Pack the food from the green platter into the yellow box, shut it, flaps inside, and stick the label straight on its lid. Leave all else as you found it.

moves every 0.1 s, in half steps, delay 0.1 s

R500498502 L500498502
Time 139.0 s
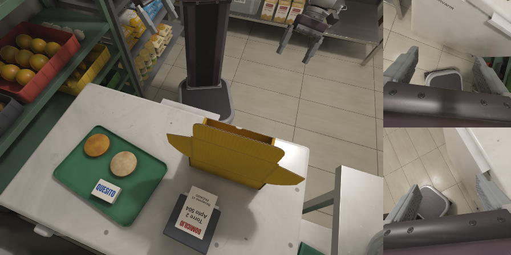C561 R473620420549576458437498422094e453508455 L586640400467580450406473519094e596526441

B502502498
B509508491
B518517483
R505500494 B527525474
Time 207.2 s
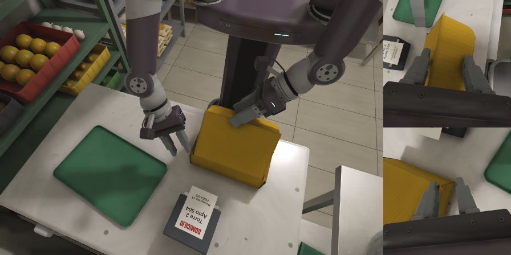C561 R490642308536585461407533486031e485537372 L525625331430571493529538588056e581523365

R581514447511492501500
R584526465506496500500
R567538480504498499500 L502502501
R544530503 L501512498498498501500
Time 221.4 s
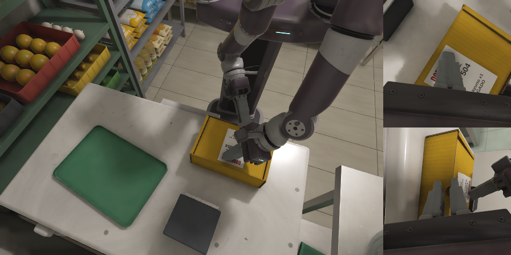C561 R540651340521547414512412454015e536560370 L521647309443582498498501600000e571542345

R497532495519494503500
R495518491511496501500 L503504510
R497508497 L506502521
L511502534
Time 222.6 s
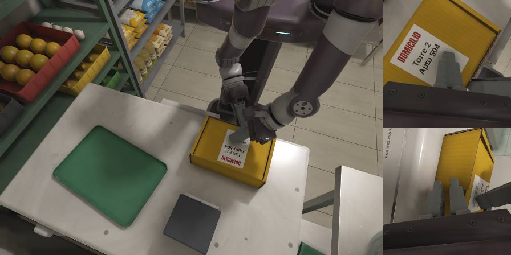C561 R539657339523558422516418445015e532558367 L527648325442582498498501600000e574538351

L515502540
L511502532
hold
hold
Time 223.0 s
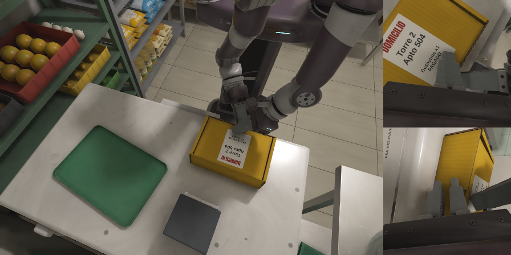C561 R539657339523558422516418445015e532558367 L530648331443582498498501600000e575536354

hold
hold
Re502502491
hold
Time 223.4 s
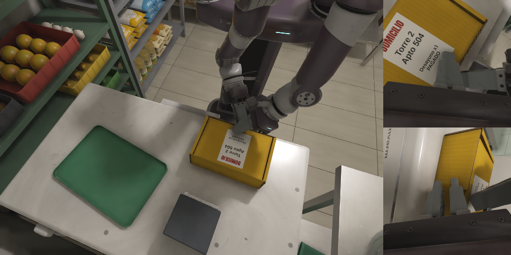C561 R539657339523557422516418445015e532558367 L530648332443582498498501600000e575536355

R501498502500500500525 L501500502500500500540
R495496514500504500500 L501488502500500500540
R487490528502508501500 L500470500500500500540
R466472534504512501500 L511454495498500501511
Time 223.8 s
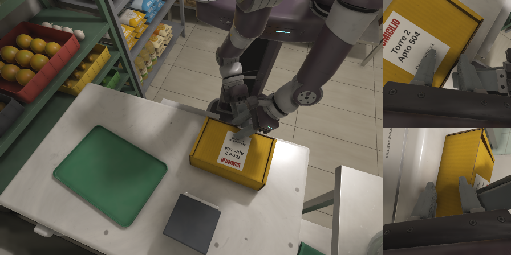C561 R539657341522558421515418444040e533558366 L530646332443582499498500600048e575535355

R447454533506516500500 L529442492
R432444531507520502500 L549442489
R429442529507522502500 L564448483
R438448525506518500500 L571454479
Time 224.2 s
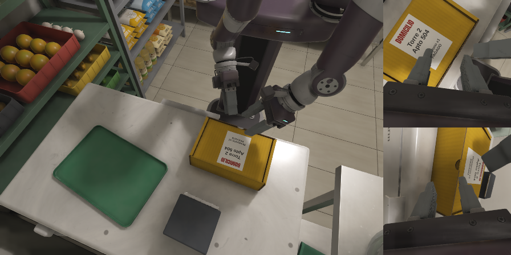C561 R527647348511562422509421439040e528550368 L538635329442582498498501600050e580526357

R454460521504514501500 L570456481
R472476512502510501500 L562462483
R489492505 L546470488
L527482493
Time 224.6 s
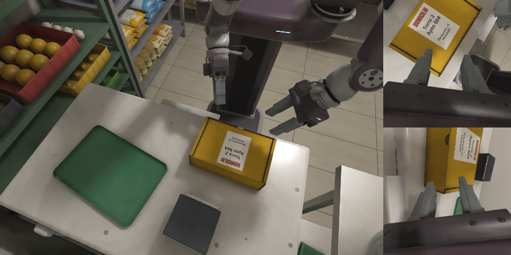C561 R519640351505564424503423436040e520540370 L552627325442582498498501600050e591519358

hold
L501498502
hold
hold
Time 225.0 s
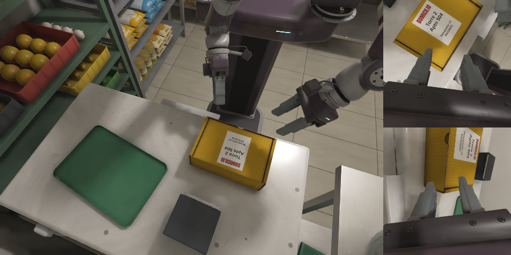C561 R518641351504564424503423436040e520540370 L554625325443582498498501600050e593517358

hold
hold
R501498502
hold
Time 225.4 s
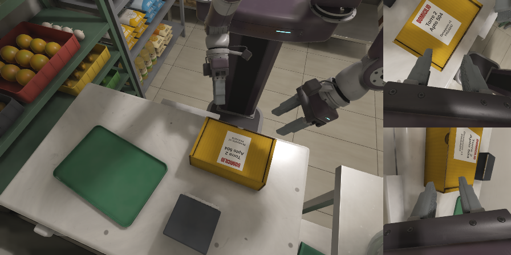C561 R518640351504564424503423436040e520540370 L554625325443582498498501600050e593517358

hold
hold
hold
hold
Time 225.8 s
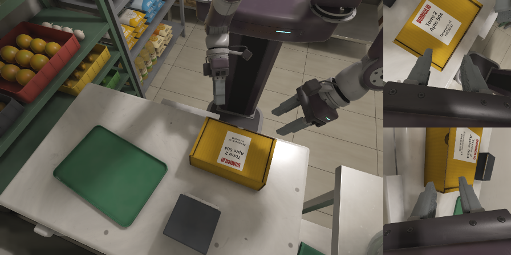C561 R518640351504564423503423436040e520540370 L554625325443582498498501600050e593517358

done
